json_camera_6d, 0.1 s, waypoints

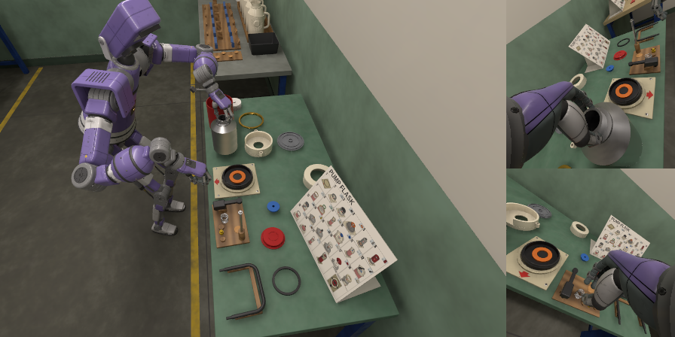R -213 52 1147, 1 67 74, 100 -5 3, 18, tips 15 31 124, 24 63 126, 6 63 125, -10 41 66. L -148 -245 1406, 0 67 75, -82 -42 38, 46, tips 15 -17 124, 25 -77 126, 7 -77 125, -10 -42 56. Base. Camera 1122, 0 -67 -75
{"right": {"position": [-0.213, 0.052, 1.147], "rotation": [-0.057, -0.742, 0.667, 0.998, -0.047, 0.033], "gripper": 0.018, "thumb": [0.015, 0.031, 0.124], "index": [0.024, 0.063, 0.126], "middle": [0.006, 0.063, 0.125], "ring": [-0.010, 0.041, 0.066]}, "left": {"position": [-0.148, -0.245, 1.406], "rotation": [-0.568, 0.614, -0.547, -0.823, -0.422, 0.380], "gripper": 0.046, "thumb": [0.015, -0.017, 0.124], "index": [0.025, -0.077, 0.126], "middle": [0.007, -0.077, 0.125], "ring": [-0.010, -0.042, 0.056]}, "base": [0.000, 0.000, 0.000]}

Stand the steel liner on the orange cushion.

{"right": {"position": [-0.213, 0.052, 1.146], "rotation": [-0.045, -0.748, 0.662, 0.999, -0.034, 0.029], "gripper": 0.017, "thumb": [0.015, 0.031, 0.124], "index": [0.024, 0.063, 0.126], "middle": [0.006, 0.063, 0.125], "ring": [-0.010, 0.041, 0.066]}, "left": {"position": [-0.132, -0.229, 1.367], "rotation": [-0.598, 0.598, -0.534, -0.802, -0.446, 0.398], "gripper": 0.031, "thumb": [0.017, -0.043, 0.118], "index": [0.023, -0.063, 0.123], "middle": [0.006, -0.064, 0.122], "ring": [-0.010, -0.041, 0.057]}, "base": [0.000, 0.000, 0.000]}
